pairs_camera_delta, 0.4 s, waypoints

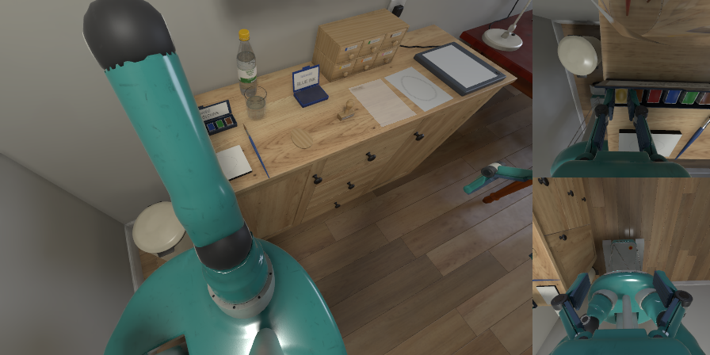R 336 61 325, 0 49 87, 42 79 -45, 96. L -264 -145 724, 0 50 87, 91 -36 21, 20. Camera 1407, 0 -49 -87

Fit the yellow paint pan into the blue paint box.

R: position x=+0 y=+0 z=+0 | L: position x=-1 y=-1 z=-1 grip=+15
